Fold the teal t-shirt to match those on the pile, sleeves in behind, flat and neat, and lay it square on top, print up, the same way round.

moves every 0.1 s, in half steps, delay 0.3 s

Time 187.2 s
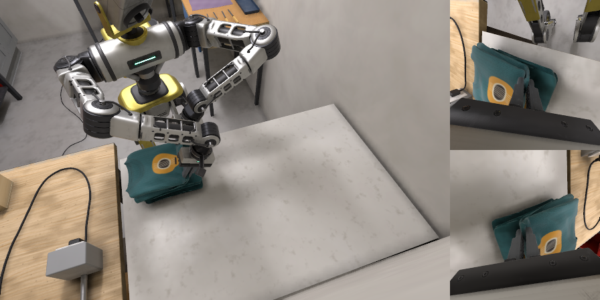C556 R461689354454588487416452475006e420616357 L450689390454588487584548525007e532613433

R513506503499498504500 L509508505499498504500
R513508503497496503500 L510508504499498504500
R512510505497496503500 L509508502e506502511
R512508505e517506514 L509508502497498503500e505500510
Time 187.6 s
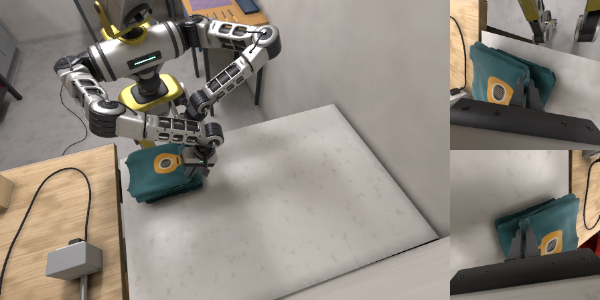C556 R464691355453587486417451474006e423618359 L452691390453587485583549526007e534615435

R510508504500498503500e517506514 L507508504497498503500
R509508502 L507508504500498503500
R507510504497500503500 L506510502500498503500
R506506502497500503500 L504508501
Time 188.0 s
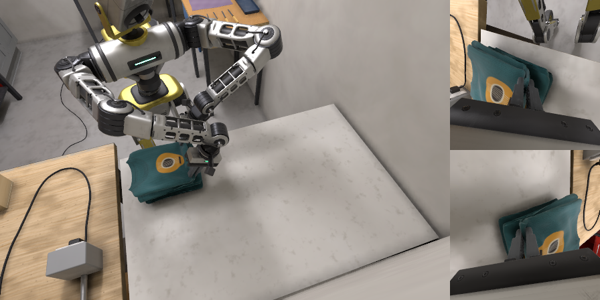C556 R466692356451586484419449473006e426619362 L454692391451586484581552527007e535615438

R506506502 L506506502
hold
hold
hold
